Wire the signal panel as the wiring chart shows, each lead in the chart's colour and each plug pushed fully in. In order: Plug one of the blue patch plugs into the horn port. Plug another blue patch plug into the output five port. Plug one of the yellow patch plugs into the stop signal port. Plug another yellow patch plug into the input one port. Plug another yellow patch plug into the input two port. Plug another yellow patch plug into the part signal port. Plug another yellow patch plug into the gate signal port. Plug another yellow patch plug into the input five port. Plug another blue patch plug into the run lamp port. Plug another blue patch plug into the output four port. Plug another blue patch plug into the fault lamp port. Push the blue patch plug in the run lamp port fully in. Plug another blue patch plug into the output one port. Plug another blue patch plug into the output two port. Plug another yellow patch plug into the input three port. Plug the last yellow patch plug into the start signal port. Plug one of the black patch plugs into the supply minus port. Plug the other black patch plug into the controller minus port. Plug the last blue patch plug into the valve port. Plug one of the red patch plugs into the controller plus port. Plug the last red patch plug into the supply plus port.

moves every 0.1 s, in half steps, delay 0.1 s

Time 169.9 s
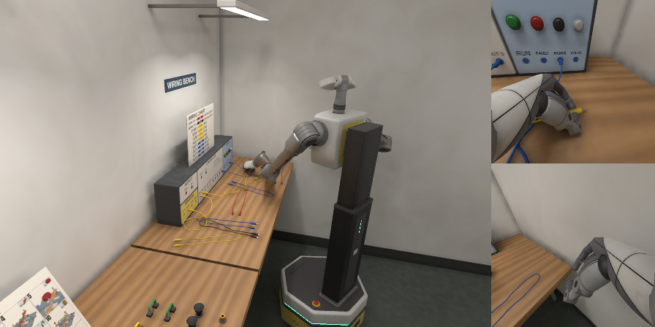C521 R626682807440580491486500599012t516531623i518571624m507547580r489543571e739652748 L513727796510580559599500483000t518461622i519438624m507453572r489456563e539677673

L500446496501496498500t501494498i501505497m500499497r500499498e487494500
L499430487501490498500e488496498
L488422459501480498500i501506497m500498499r500498499e485504482
L475424429499472497500t501492498i501508497e487512465
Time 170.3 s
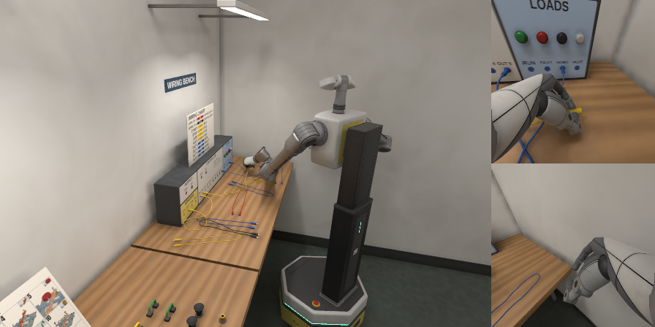C521 R626682807440580491486500599012t516531623i518571624m507547580r489543571e739652748 L512714793507580560599499489000t518461622i519438624m507452569r489455561e536677670

L464452401499468497500t501491497i502509496e481518448
L458480388500466496500t501490496i502510495e482522434
L456496383500468496500t501489496i502511495m500500499e492526431
L455500381499468497500t501488495i502512494e501526430
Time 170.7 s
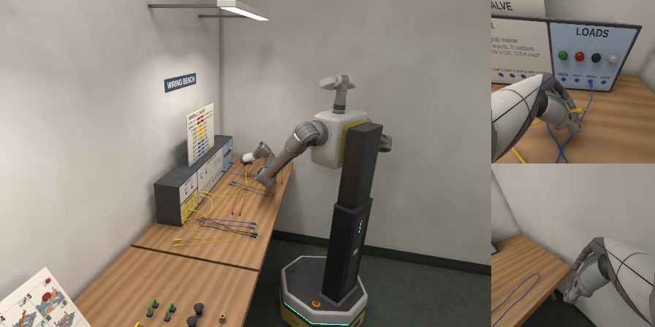C521 R626682807440580491486500599012t516531623i518571624m507547580r489543571e739652748 L503706769494580560599496515000t518460622i519438624m507451568r489453561e533683656

L457500381499466497500t501488496r499500499e504524431
L457500381500466496500t501488496e506522434
L455500381500466496500t501488496e507520434
L455502381499466497500e509516435
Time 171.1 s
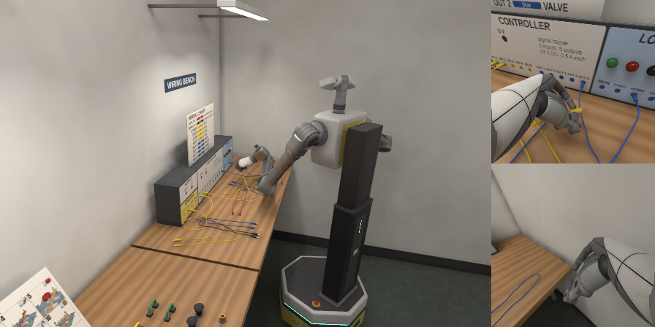C521 R626682807440580491486500599012t516531623i518571624m507547580r489543571e739652748 L494706746483580557593493536000t518460622i520438624m507451567r489453560e534688640

L457500381501466498500e509512435
L457500381501466496500e509510437
L455500381501468496500e510508440
L455500381501466498500e512506440
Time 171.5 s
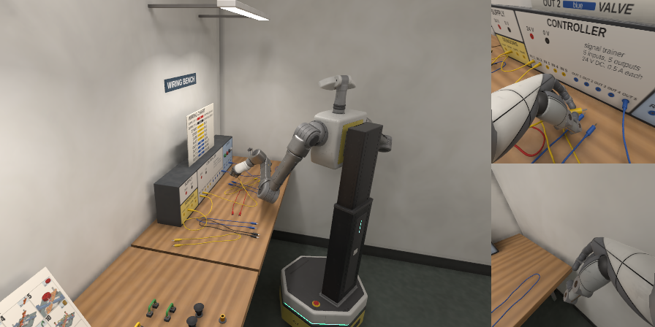C521 R626682807440580491486500599012t516531623i518571624m507547580r489543571e739652748 L482706717471580552579490560000t518460622i520438624m507451567r488453560e536690625

L455502381501466498500e513504443
L455502381501466498500e512502445
L457500381501466496500e511500447
L457500381501466496500e510498450
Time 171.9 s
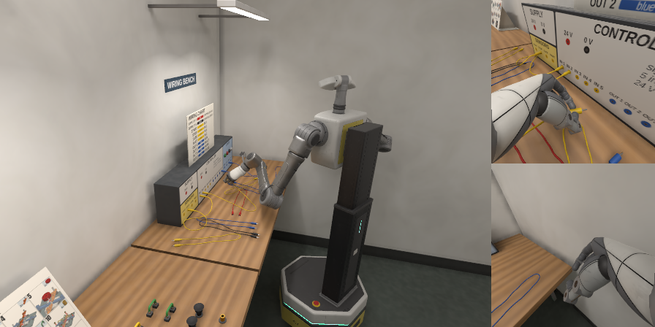C521 R626682807440580491486500599012t516531623i518571624m507547580r489543571e739652748 L474706694462580546564488576000t518460622i520438624m507451567r488453560e539691612

L455500381501466498500e511496453
L455500381501466498500e509494454
L455500381503466499500e508494456
L454502383503466499500e507492460
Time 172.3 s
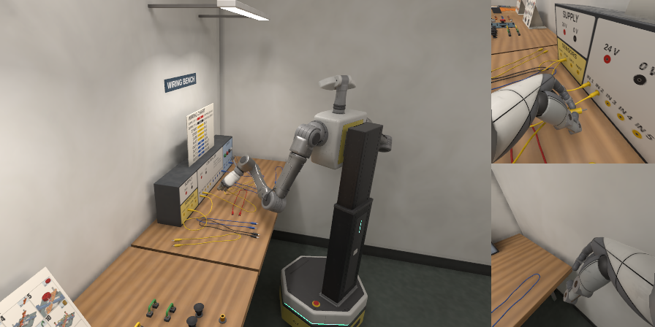C521 R626682807440580491486500599012t516531623i518571624m507547580r489543571e739652748 L464707669453581537544485589000t518460622i520438624m507451567r488453560e541690601

L446506386503466499500e500490470
L440514398501468498500e492490482
L436522436500480500500e481490495
L438526472e474490505
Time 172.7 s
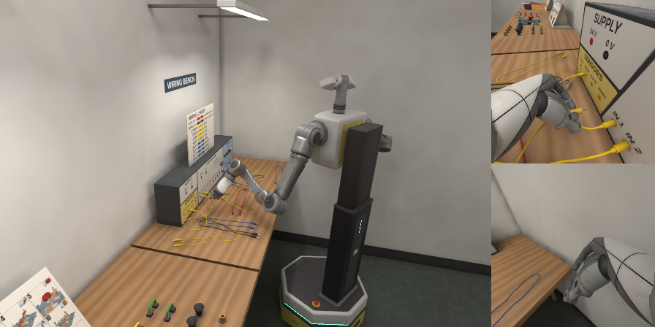C521 R626682807440580492486500599012t516531623i518571624m507547580r489543571e739652748 L451709646447581527522482596000t518460622i520438624m507451567r488453560e540687596

L452524493e477492511
L470516501
L484508503
L493504502t501490496i501510495
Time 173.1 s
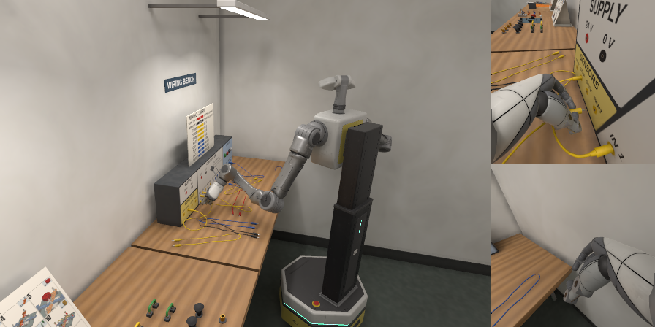C521 R625682807440580492486500599012t516531623i518571624m507547580r489543571e739652748 L441714644447581526521483596000t518460622i520438624m507451567r488453560e536686598

L498500499t501494498i500507497
Lt501495498i501505497
Lm500500501r500500501
hold
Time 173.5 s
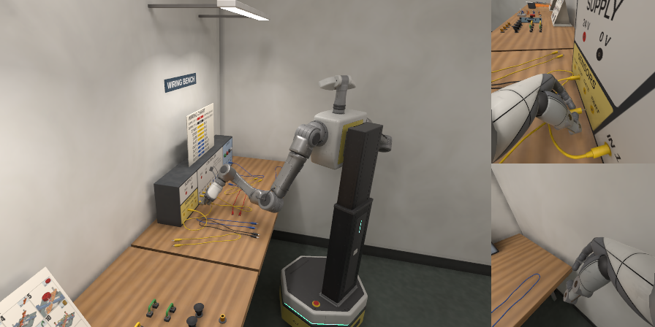C521 R626682807440580492486500599012t516531623i518571624m507547580r489543571e739652748 L441714645447580526521483596000t518461622i519438624m507451567r488453560e536686598

hold
hold
hold
L500500500
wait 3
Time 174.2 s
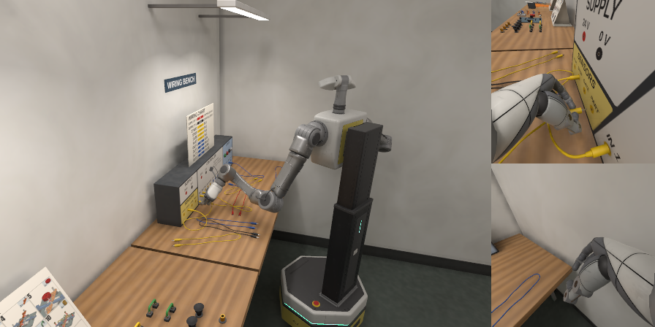C521 R625682807440580492486500599012t516531623i518571624m507547580r489543571e739652748 L441714645446580526521483596000t518460622i519438623m507451568r488453561e536686598

L497500503500502500500
L492500505500504500500
L490500503
L491498501
L491498501
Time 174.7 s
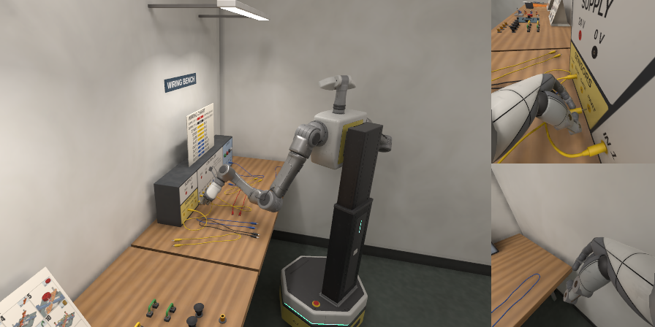C521 R625682807440580492486500599012t516531623i518571624m507547580r489543571e739652748 L439715646447581527522483596000t518460622i519438623m507451568r488453561e535686599

L493498502
hold
L499498497
hold
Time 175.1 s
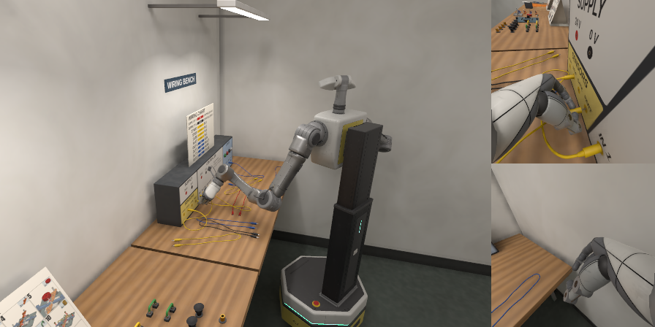C521 R626682807440580492486500599012t516531623i518571624m507547580r489543571e739652748 L438715646447580527522483596000t518460622i519438623m507451568r488453561e534685600

hold
L500500500
hold
hold
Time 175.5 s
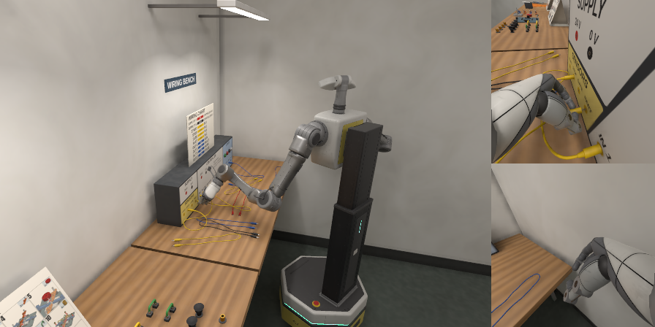C521 R626682807440580492486500599012t516531623i518571624m507547580r489543571e739652748 L438715646447580527522483596000t518460622i519438623m507451568r488453561e534685600

hold
Lt502491497i501509496m500501501
Lt502488496i502513495
L496498499i502513494m500500499
L494498500m500499499
